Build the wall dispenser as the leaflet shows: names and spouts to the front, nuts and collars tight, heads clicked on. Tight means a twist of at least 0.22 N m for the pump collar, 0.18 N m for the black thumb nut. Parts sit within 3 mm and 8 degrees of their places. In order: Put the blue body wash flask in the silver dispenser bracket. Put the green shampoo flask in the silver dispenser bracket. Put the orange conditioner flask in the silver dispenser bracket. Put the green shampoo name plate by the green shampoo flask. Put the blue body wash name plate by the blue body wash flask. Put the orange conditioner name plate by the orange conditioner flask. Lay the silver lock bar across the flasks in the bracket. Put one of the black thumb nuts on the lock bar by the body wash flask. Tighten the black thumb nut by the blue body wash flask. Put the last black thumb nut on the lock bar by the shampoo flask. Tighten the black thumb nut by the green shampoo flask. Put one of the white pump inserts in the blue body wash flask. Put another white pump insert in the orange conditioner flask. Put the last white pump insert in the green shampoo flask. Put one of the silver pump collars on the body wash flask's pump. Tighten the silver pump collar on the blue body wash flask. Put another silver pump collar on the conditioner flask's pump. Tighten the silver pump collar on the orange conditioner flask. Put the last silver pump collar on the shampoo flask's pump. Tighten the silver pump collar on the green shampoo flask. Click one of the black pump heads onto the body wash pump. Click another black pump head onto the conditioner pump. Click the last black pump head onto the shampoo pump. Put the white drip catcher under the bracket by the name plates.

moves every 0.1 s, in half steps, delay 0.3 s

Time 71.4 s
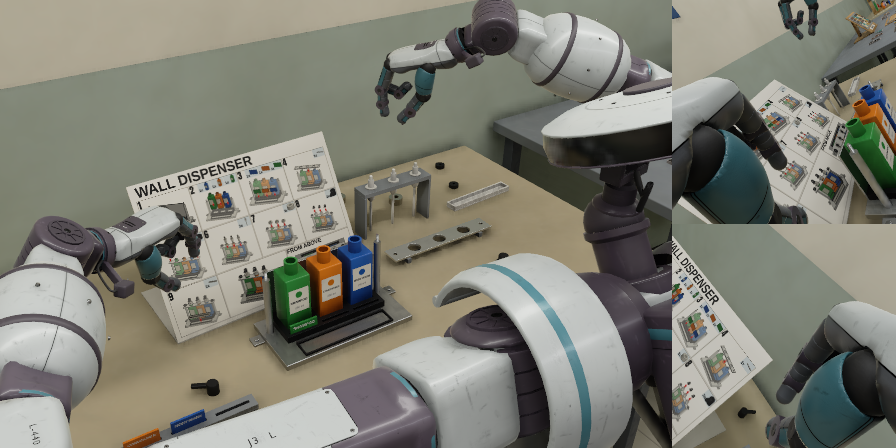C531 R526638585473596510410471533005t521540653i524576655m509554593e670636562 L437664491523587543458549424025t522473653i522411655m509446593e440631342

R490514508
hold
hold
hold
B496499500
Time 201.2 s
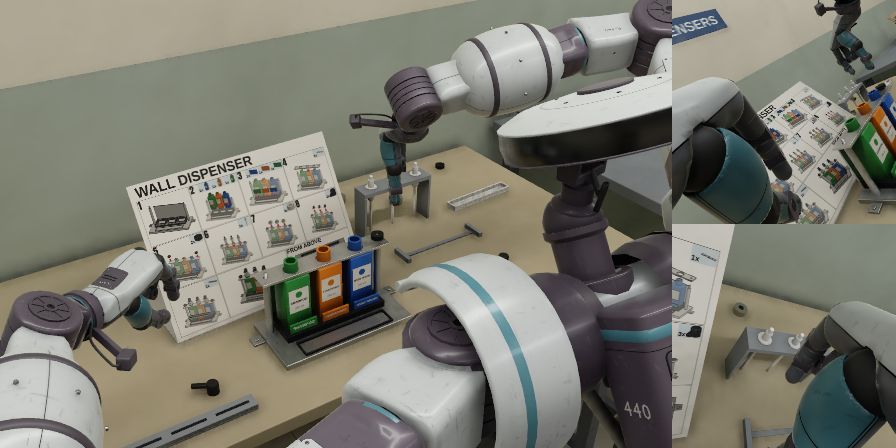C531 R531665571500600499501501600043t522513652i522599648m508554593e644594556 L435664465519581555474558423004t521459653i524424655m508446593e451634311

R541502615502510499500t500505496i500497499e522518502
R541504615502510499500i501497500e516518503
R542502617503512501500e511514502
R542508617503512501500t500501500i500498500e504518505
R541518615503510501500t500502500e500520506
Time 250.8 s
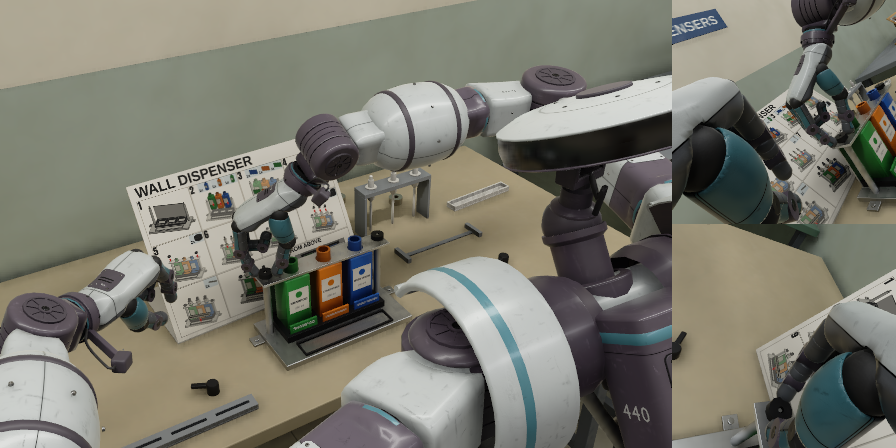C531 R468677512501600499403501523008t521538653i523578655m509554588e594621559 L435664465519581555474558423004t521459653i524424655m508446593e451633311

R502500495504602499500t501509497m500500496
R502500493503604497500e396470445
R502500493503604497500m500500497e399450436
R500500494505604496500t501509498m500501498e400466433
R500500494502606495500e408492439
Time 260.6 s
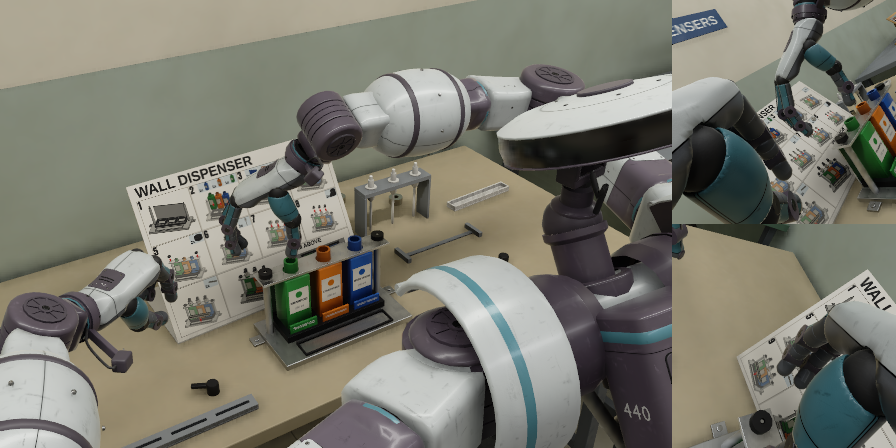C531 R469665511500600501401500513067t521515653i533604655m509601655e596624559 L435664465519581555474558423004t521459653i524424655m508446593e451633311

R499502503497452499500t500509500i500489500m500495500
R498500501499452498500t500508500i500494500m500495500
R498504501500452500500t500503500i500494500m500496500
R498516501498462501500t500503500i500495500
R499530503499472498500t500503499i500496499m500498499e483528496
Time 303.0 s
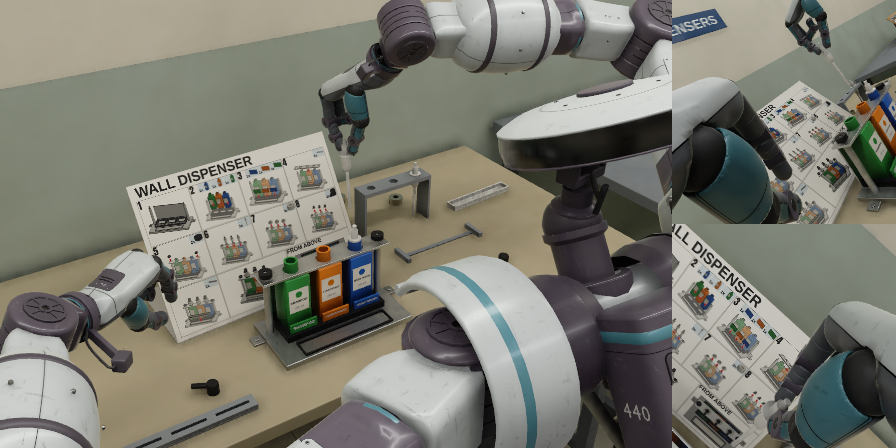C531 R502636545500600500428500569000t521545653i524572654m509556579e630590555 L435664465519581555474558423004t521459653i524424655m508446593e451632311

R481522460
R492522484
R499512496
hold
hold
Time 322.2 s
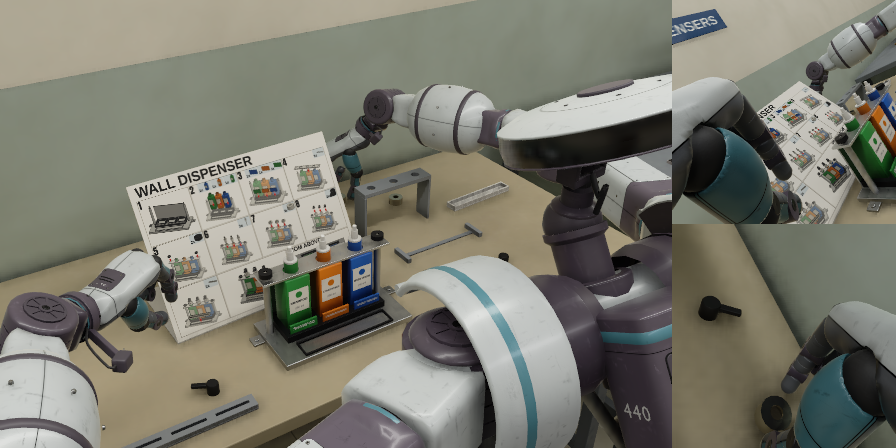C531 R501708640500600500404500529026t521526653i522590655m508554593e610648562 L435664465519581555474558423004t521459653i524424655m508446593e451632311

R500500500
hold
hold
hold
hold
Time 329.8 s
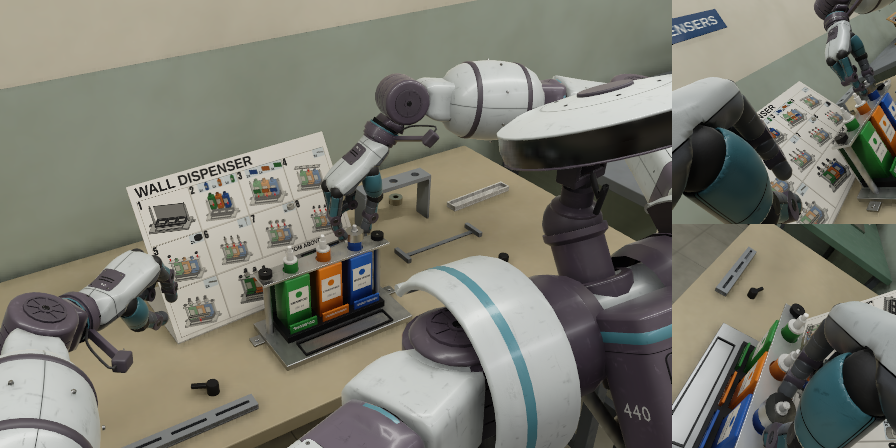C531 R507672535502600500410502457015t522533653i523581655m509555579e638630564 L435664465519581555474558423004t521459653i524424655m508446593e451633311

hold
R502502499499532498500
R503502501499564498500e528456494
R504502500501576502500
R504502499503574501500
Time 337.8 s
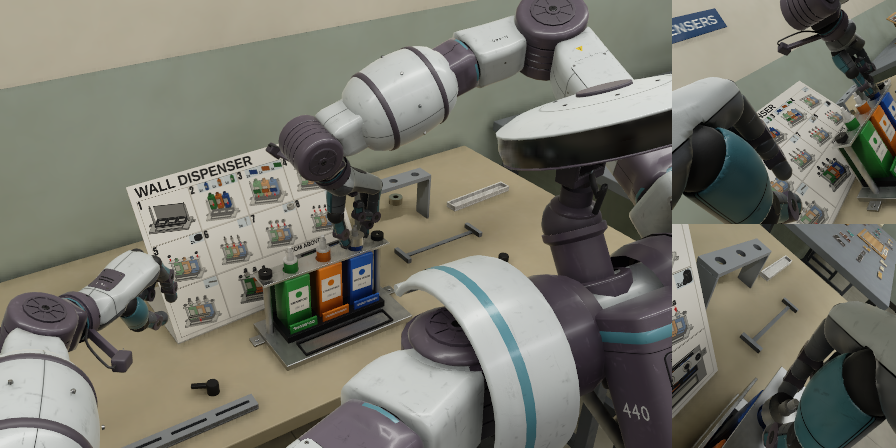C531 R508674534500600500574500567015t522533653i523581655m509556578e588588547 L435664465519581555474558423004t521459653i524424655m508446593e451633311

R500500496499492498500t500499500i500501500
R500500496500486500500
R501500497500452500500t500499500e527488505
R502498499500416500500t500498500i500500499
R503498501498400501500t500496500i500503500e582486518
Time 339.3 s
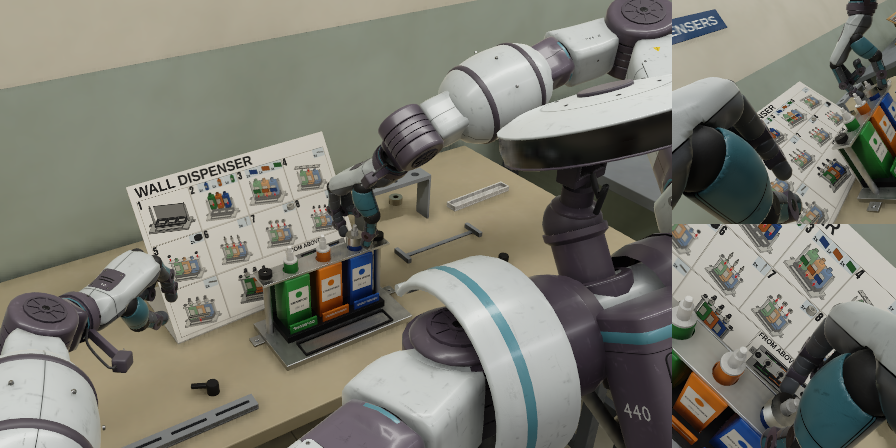C531 R508674534502600501419502559021t522530653i523587654m509555584e635594556 L435664465519581555474558423004t521459653i524424655m508446593e451633311

R498500501496436501500m500500502
R497498503496436501500m500500502
R497498503496436500500e499570520
R498500501496436500500
R498500501496432500500t499500500
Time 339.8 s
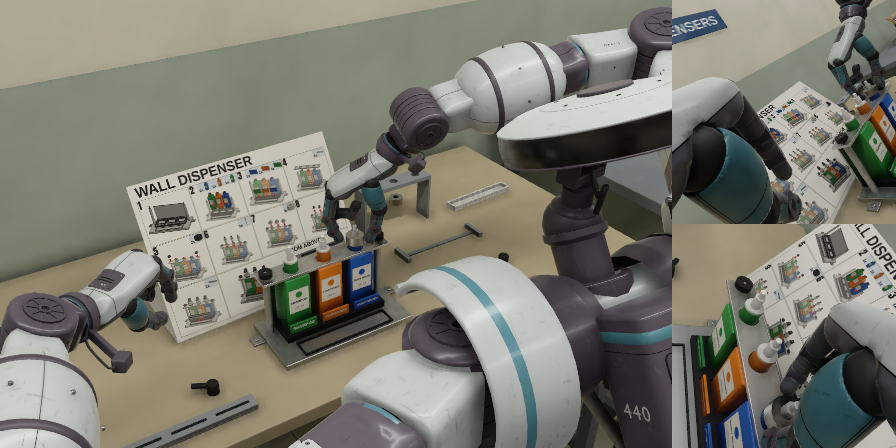C531 R507674534501600501400501500021t522530653i523587654m509554591e641603559 L435664465519581555474558423004t521459653i524424655m508446593e451633311

R496500501496426500500
R496500501496430500500e451554512
R496500500496456500500
Rt499501500
hold
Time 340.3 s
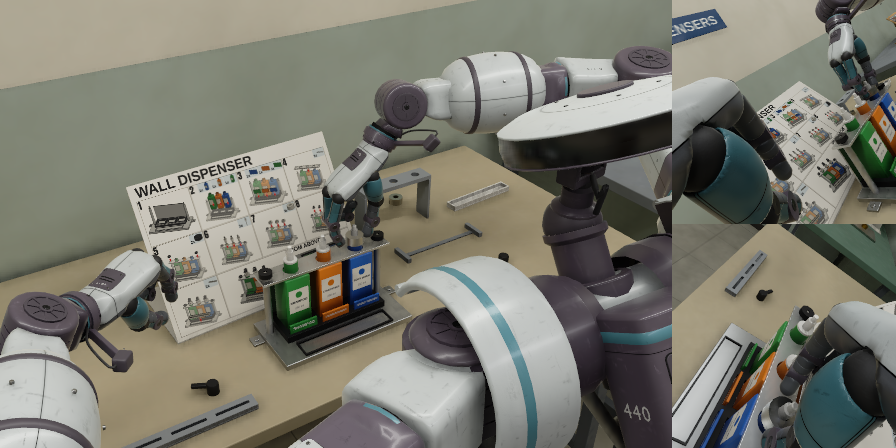C531 R507674534501600501420501441022t522529653i523587654m509554593e634621563 L435664465519581555474558423004t521459653i524424655m508446593e451632311

hold
R501500502500504500500i500499500
R501500502503512501500i500496501
R501500502503536501500t501501500
R503500501502562499500i501495500e545450489
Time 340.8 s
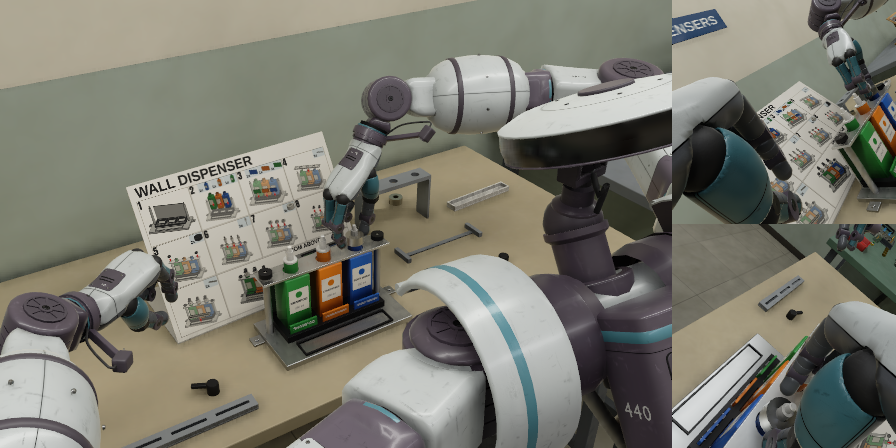C531 R507674534501600500427500431022t521528654i523587654m509554593e633622563 L435664465519581555474558423004t521459653i524424655m508446593e451632311

R504500500501572502500i501494500
R504498499501570502500i501493500e533426481
R502498499503566501500i500494500
R502500499503564501500t500505499i500496499
R503502501503566503500t501509498i501493497m500500497e506478493
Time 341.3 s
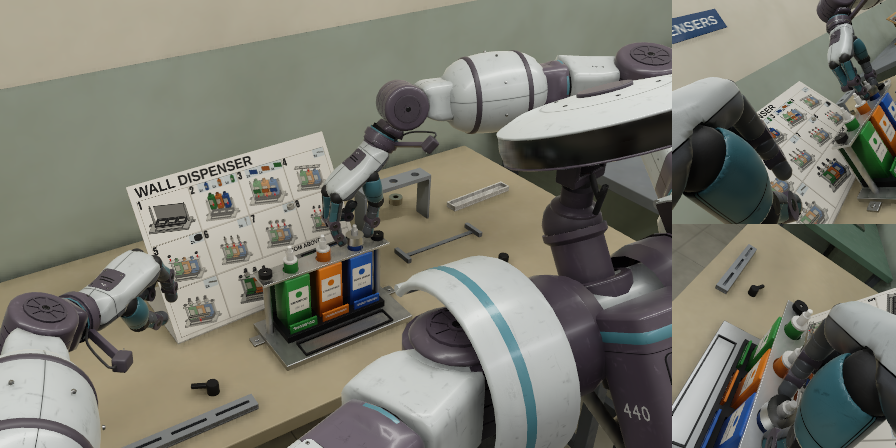C531 R507674534501600500405501470019t521528654i523580655m509554593e641609560 L435664465519581555474558423004t521459653i524424655m508446593e451633311

R503500503503566503500t501513497i502489496m500499496e497526508
R504500505503568501500i502488496e483556517
R504498505503576501500t501510498m500500496e467560519
R505498502503588501500m500500496
R504498500503596501500m500500496
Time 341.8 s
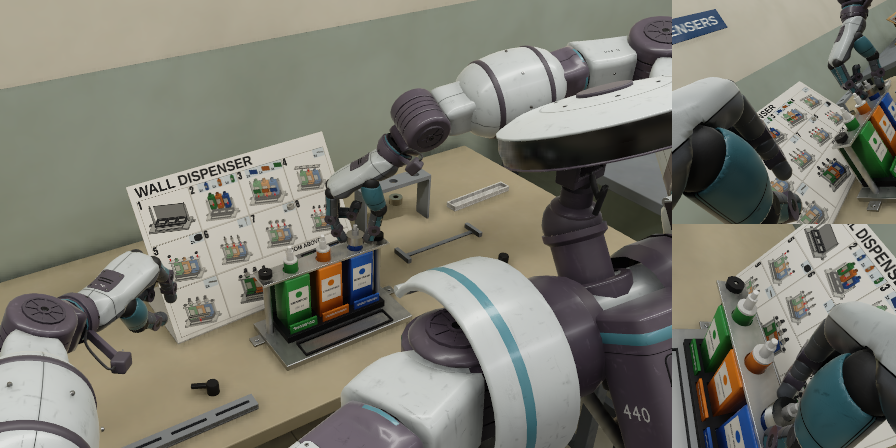C531 R508674534501600500404501529014t521532653i524579655m509554590e640608560 L435664465519581555474558423004t521459653i524424655m508446593e451633310

R506498500504602499500m500500496
R507498497504604499500e386460488
R507498495503602497500t499507499m500500496e381440475
R506500493502600495500e382400453
R506500493502602495500m500501497e386398443
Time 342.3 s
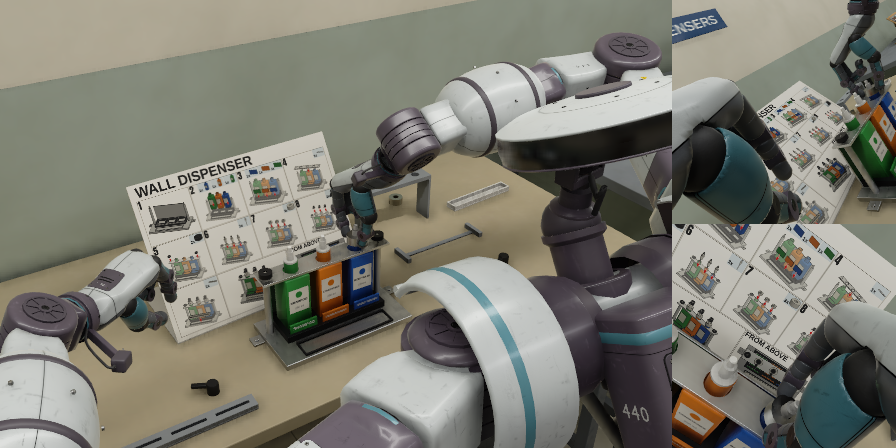C531 R508674534499600499459501591013t523533653i524581655m509554584e619607560 L435664465519581555474558423004t521459653i524424655m508446593e451633311

R504500494502606495500e396424445
R504500494500606496500e408456454
R504500494500584496500e431476466
R502500493500544496500
hold
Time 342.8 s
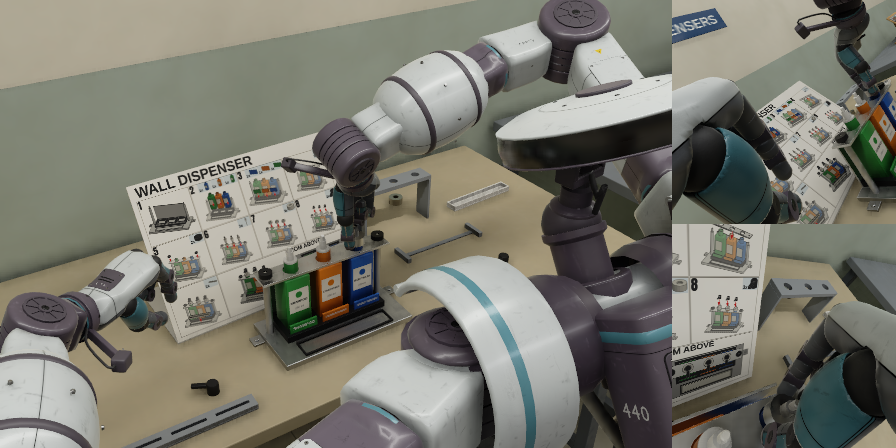C531 R508674535498600500552501586014t523533653i524581655m509555580e593588548 L435664465519581555474558423004t521459653i524424655m508446593e451632311

hold
hold
R502500489499498498500t499505499i501493498
R503500486497496497500t500501500i500499500
R503500486497492497500t500499500i499500500
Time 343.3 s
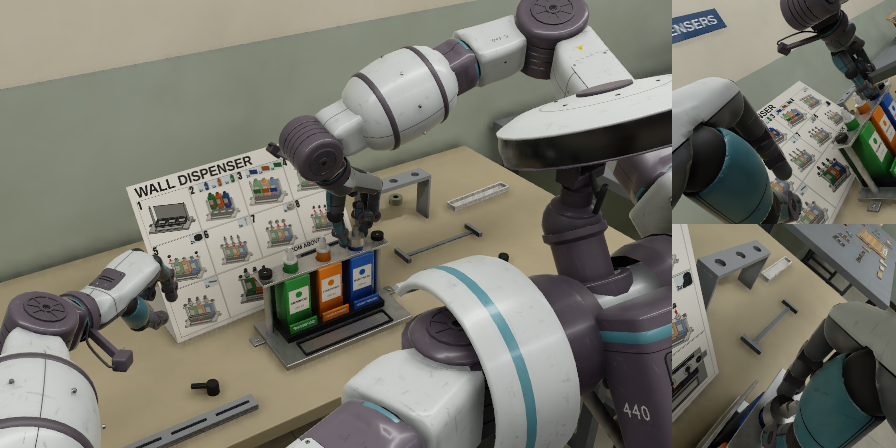C531 R508674535500600501574500567014t523533653i524580655m509555580e588587546 L435664465519581555474558423004t521459653i524424655m508446593e451633311

R501500491497484499500i500499500
R500500496498452501500t500498500i500498499e527490505
R501500497498418501500t500498500i501498499
R504498499499400503500t500496500i500500499e580490519
R503498501499396503500t500497500
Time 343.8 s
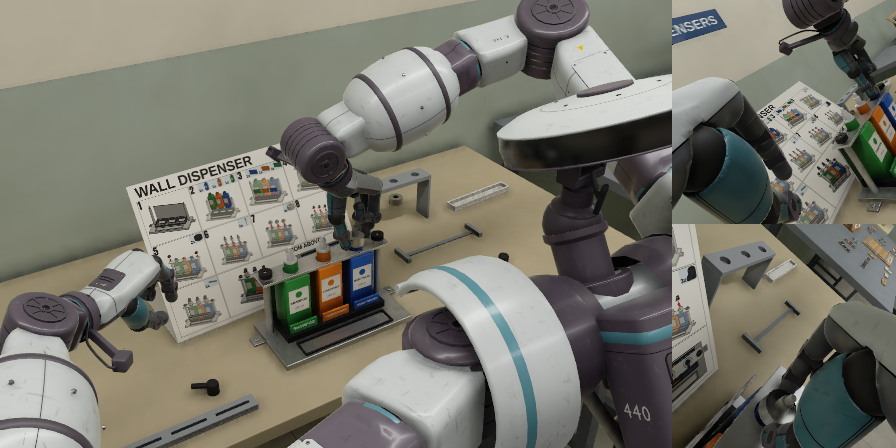C531 R509674533501600499567500575017t523532653i524585656m509555580e591586547 L435664465519581555474558423004t521459653i524424655m508446593e451633310

R501498502499396503500t500499500e606510526
R498500501499396503500
R498500501499396503500i501497499e621530525
R501502502496396501500i501496499
R501500502496404501500e605544518
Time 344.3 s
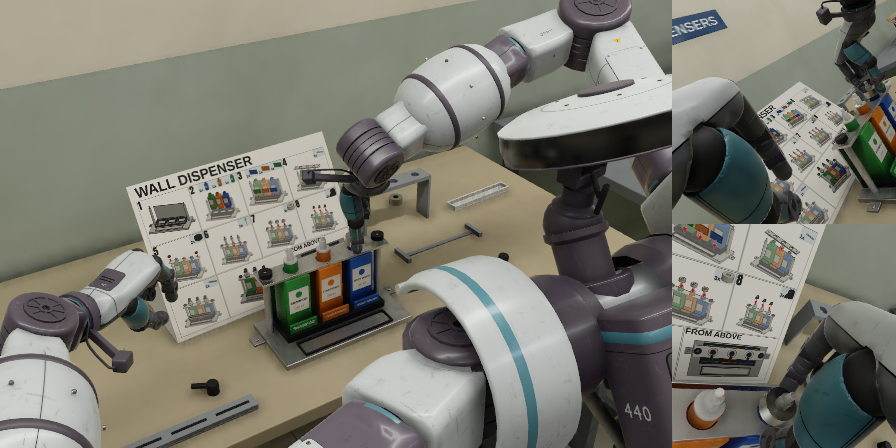C531 R509674533502600500480500598022t523529653i523587655m509555580e615587553 L435664465519581555474558423004t521459653i524424655m508446593e451633311

R501500502496414501500e582528507
R498502501496422501500i500497500e561518503
R498502501494430502500i500497500
R498500501494436502500e535532508
R499500503494436502500i500498500
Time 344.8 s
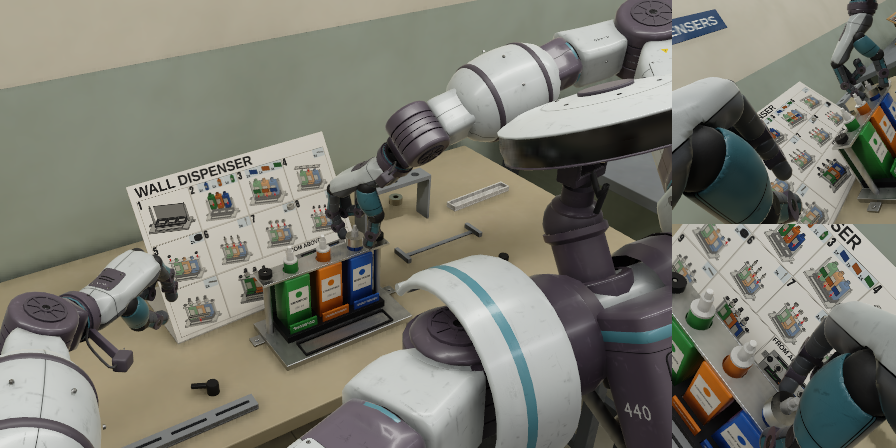C531 R508674533502600501408502540021t523529653i524586654m509555580e637594556 L435664465519581555474558423004t521459653i524424655m508446593e451633311

R499500503496436501500e511562517
R499502503496438500500
R496502501496436500500
R496500501496432500500i500501500
R496500501496426500500i500503500m500500502
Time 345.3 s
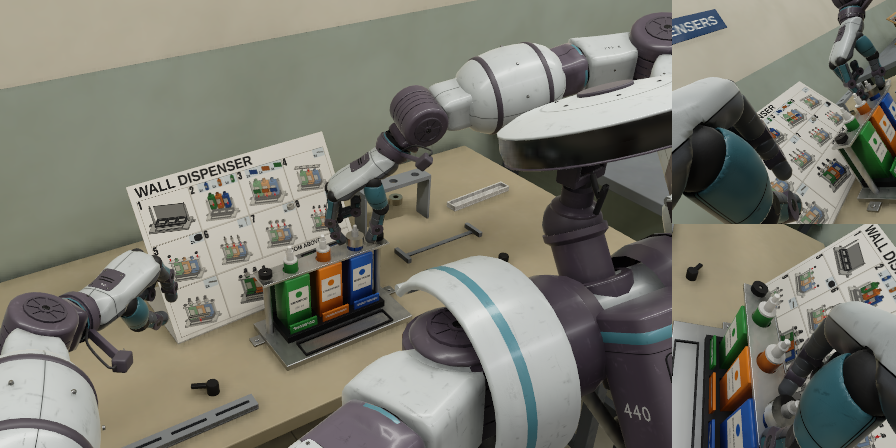C531 R508674533501600501401501488019t523529653i524583655m509555580e642606560 L435664465519581555474558423004t521459653i524424655m508446593e451633311

R496500501496430500500t499500500i499504500m500499503e449558513
R497500499496458500500
R499500498497486499500i500501500
hold
R499500498499500498500
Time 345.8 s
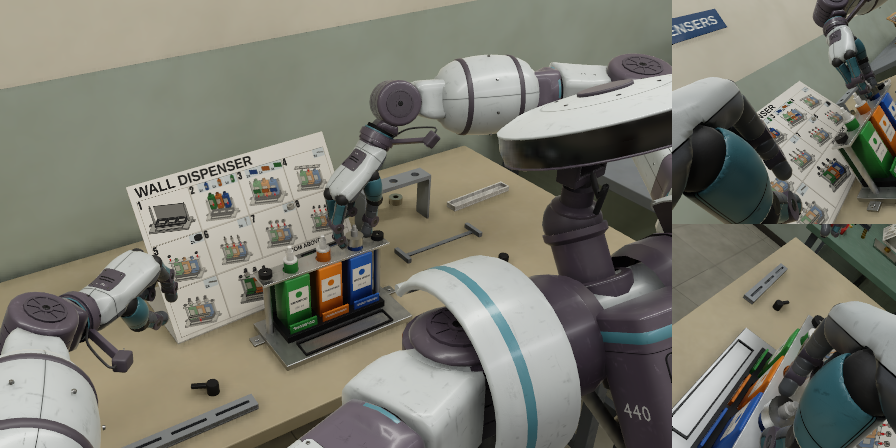C531 R507674534500600500426500433021t523529653i523586655m509554582e634622563 L435664465519581555474558423004t521459653i524424655m508446593e451632311

R498500501t499500500i499499500m499500511
R497500503499504498500i499496500
R498500505501514497500i500496500
R501502504502540499500i500495500m500501502e530468495
R503502501503564501500i501495500
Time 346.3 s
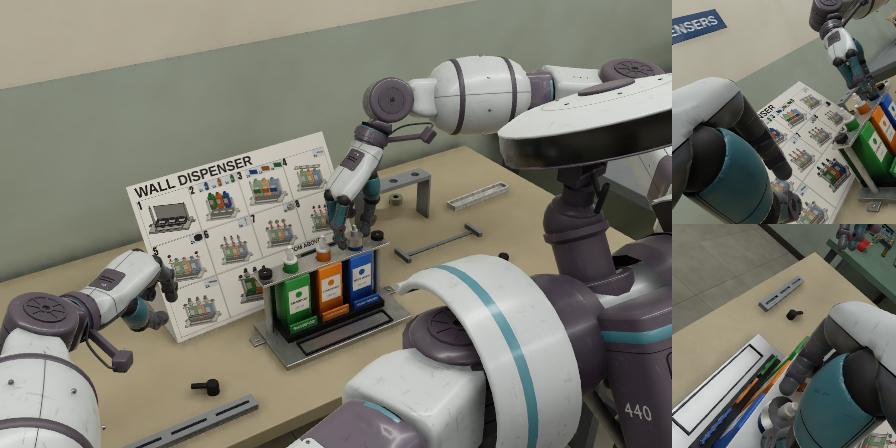C531 R507674534501600499427500431021t522528653i523586655m508553588e633622563 L435664465519581555474558423004t521459653i524424655m508446593e451632311

R504498499503572501500e541436484
R504498499503568501500i501495500e529424480
R503500501503566501500t500502500i500498500
R503500501503564501500t500507499i500494498m500500498
R504500500503566501500t501511498i501490497m500499496e500480494
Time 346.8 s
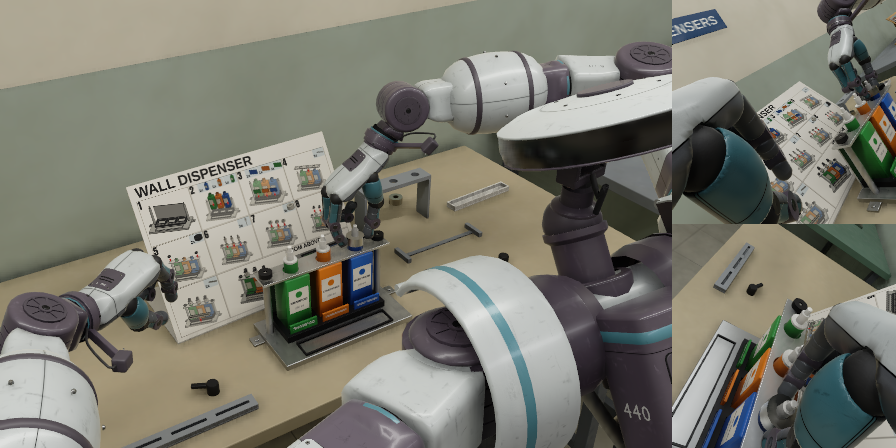C531 R507674534502600500404502472019t521528653i524580655m508554593e640608560 L435664465519581555474558423004t521459653i524424655m508446593e451633311

R505500502503566503500t501512498i501488497e497528508
R503498503503568503500i502487497m500500496e483540513
R503498503503574501500m500500496
R502500499504580500500m500500496
R503498497504586500500m500500496e422464493
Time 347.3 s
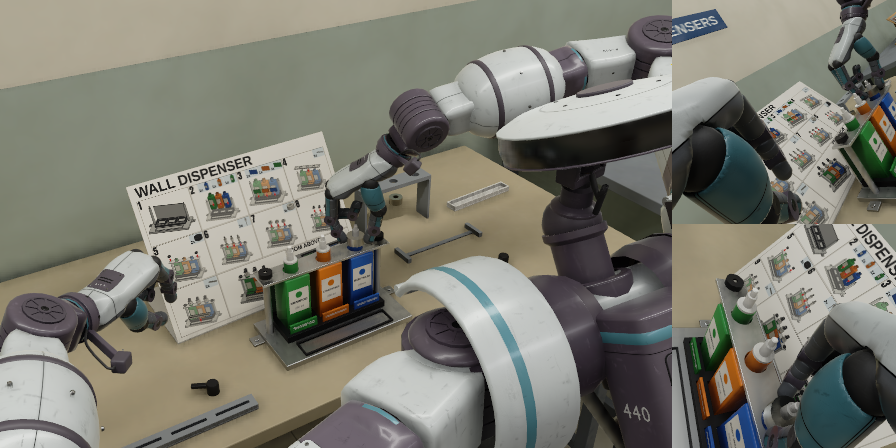C531 R508675534501600499405502531015t521532653i523580655m508553589e640606560 L435664465519581555474558423004t521459653i524424655m508446593e451633311

R505500496504596499500m500500496e404456489
R505500496504602499500e385460484
R504500494503604497500m500500496e379468480
R502500493503604497500e379470473
R502500493502606495500e383454461
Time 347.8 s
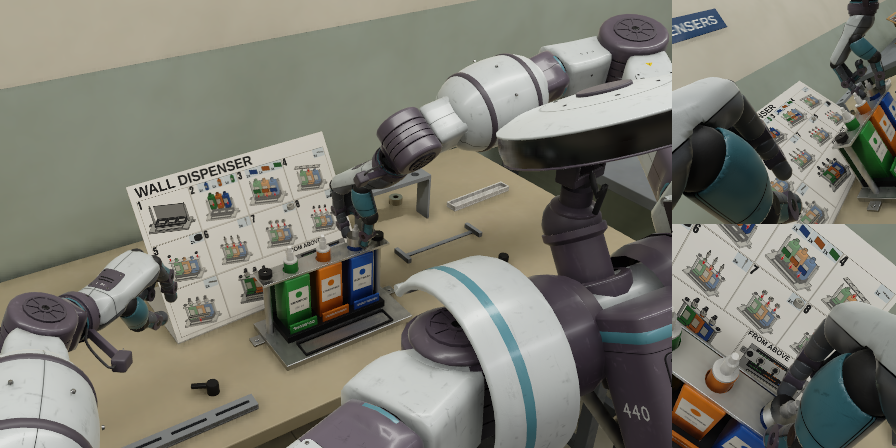C531 R508675534500600499465501594014t521533653i524581655m509554582e619599558 L435664465519581555474558423004t521459653i524424655m508446593e451633311

R502502493502606495500m500502499e391454456
R500502494502604495500e405454453
R500500494502588495500
R498500494500548496500
hold
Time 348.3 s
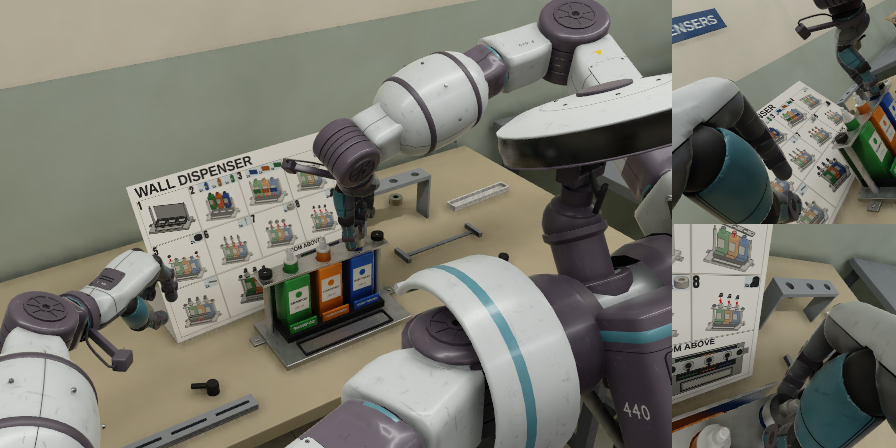C531 R508675534499600500550501587015t522533653i524581656m509555579e593589549 L435664465519582555474558423004t521459653i524424655m508446593e451632311

R500500494499502498500
hold
hold
R499500498500500500500
hold
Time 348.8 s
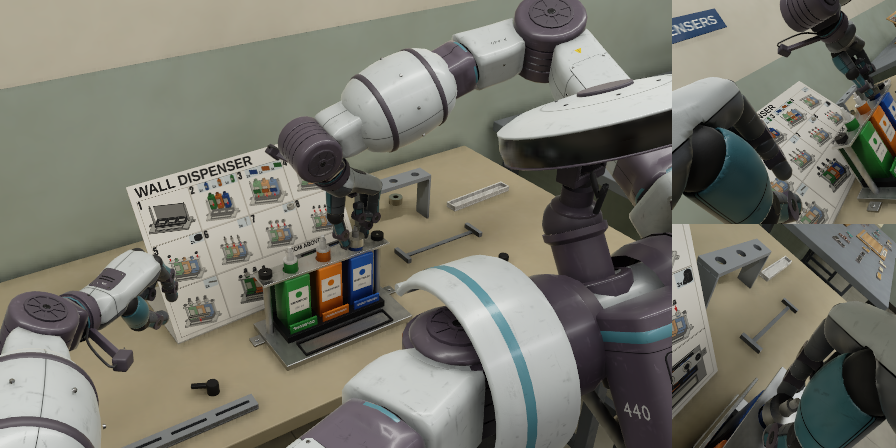C531 R508675534501600500574499567015t522533653i524581656m509556579e588589547 L435664465519581555474558423004t521459653i524424655m508446593e451633311

hold
hold
R500500500
hold
hold
R499500498
R500500500
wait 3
R498500494500498500500t500508498i501488496e495490493
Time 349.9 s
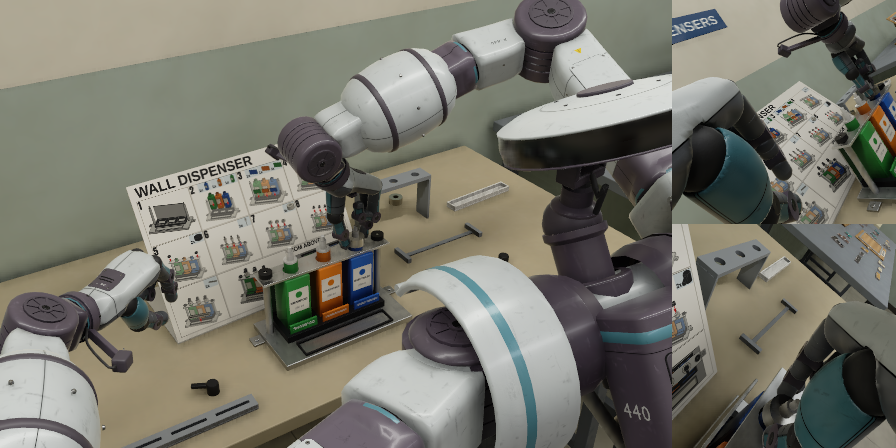C531 R509675535501600500574499567015t522532653i523580655m509556579e588589547 L435664465519581555474558423004t521459653i524424655m508446593e451633311

R497500493499494498500t500504499i500494498e494482489
R497500493499492498500t500499500i501500500e497486493
R500500494498486501500i501500500e506492498
R502500495498448501500t500498500
R504500499498408501500t500498500i500498499e563486514
R504500499498390501500t500497500i500499499
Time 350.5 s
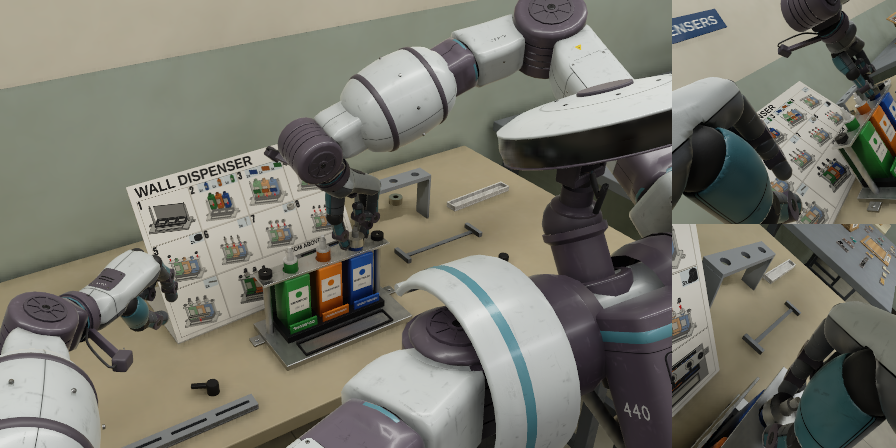C531 R508675534501600500570499572017t522532653i524584656m509556579e588586546 L435664465519581555474558423004t521459653i524424655m508446593e451633311

R504498499499386503500t500495500i499502499e609500527
R503500501499386503500t500497500i499502500
R501498502499386503500t500499500e631528529
R501500502497392503500t500501500
R501498504496400501500e615544521
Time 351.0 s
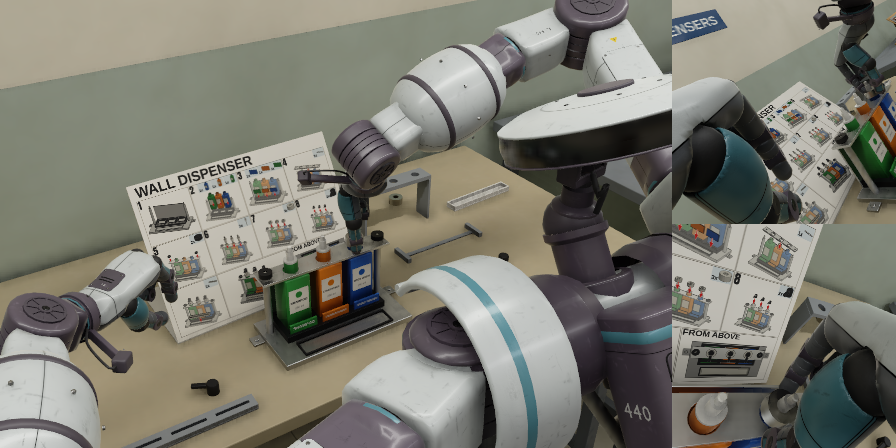C531 R509675534502600500481500598023t522528653i523587655m509556579e611586552 L435664465519581555474558423004t521459653i524424655m508446593e451633311

R500500504496410501500t500501500e595536513
R497498503497420503500i501499500
R499500503497426503500m500500501
R499500503496430501500i500501500m500499506
R499500503494434502500m500498509e526532507
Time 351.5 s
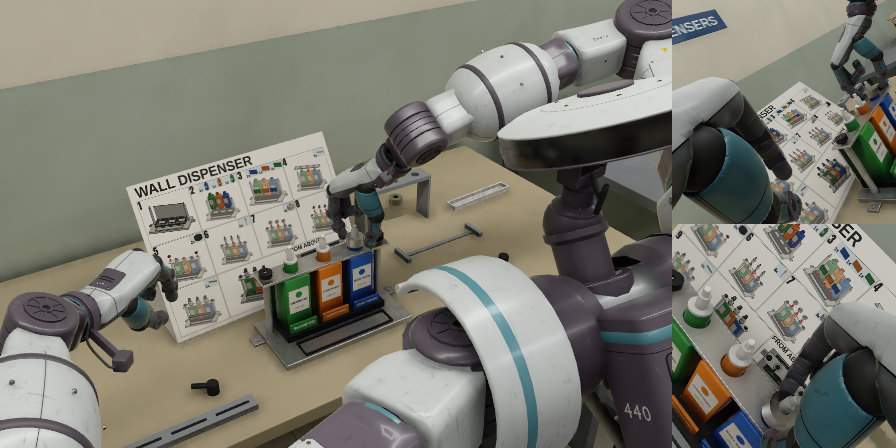C531 R508675534503600501412502547022t522529653i522587655m509556579e636594556 L435664465519581555474558423004t521459653i524424655m508446593e451633311

R498500501494434502500m500498509e516552513
R498500501496434501500i500500499m500500503
R499502503496434500500m500500503
R497500503496432500500m500500503
R496500501496430500500m500500503
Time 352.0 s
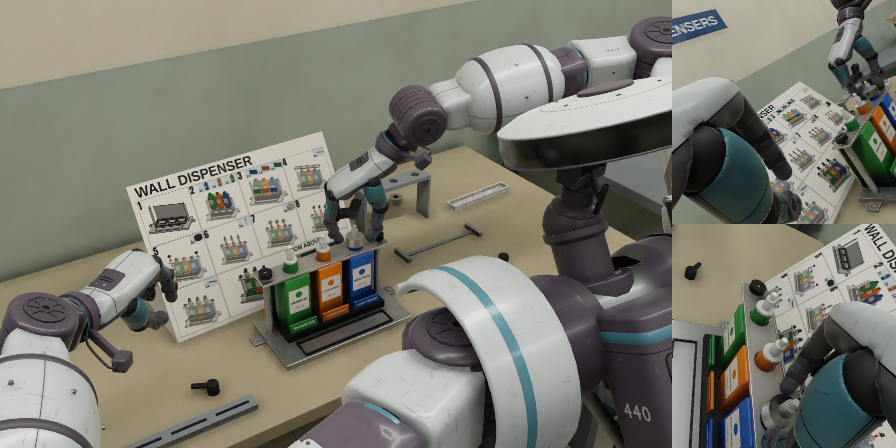C531 R508674534501600501401501487021t522529653i523588655m509554589e642606560 L435664465519581555474558423004t521459653i524424655m508446593e451633311

R496500501497446499500m500501503
R498500501497474499500
R499500498
R502500499500498500500
hold
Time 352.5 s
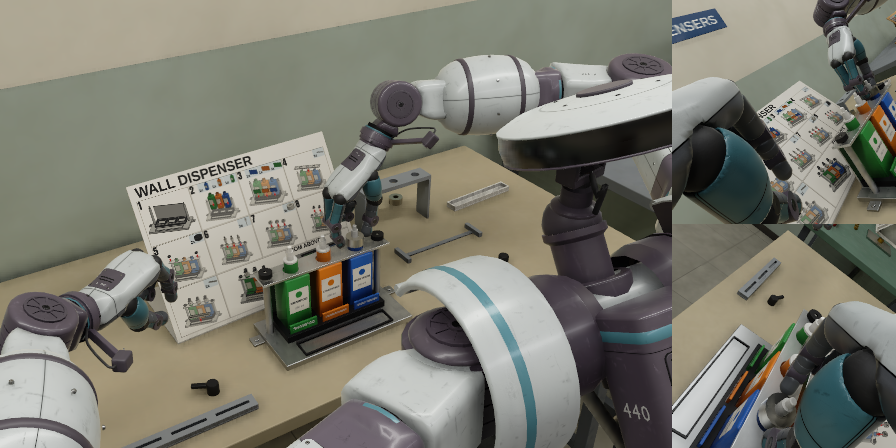C531 R507674535501600500419501442022t522529653i523587654m509554593e636621563 L435664465519581555474558423004t521459653i524424655m508446593e451633311

R500502500
hold
hold
R500500500
hold
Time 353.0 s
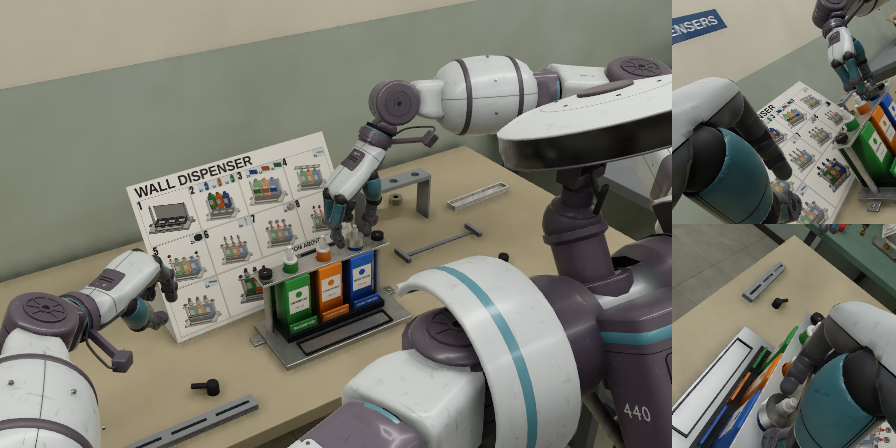C531 R507674535501600500419501441022t522529653i523587654m509554593e635621563 L435664465519581555474558423004t521459653i524424655m508446593e451633311

R500502500
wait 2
R500498500500504500500t500501500
R500496500501512502500t500504500i500497500
R502496499501534502500e525468493
R504500499500556500500i500497500
R504498499501566502500t500498500i500497500e534430483
